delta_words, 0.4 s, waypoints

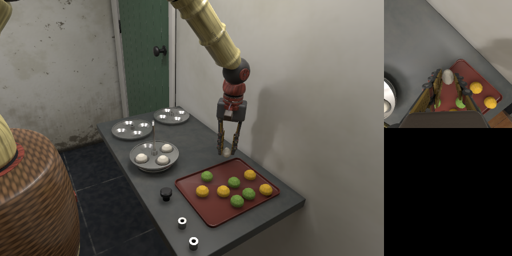R 142 492 749, 0 100 0, 97 -1 -24, 30. Base. Camera 1323, 2 49 87, 100 -4 0

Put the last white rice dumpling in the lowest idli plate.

R left 98 up 14 away 34 ccw 16 close 1 B500500500
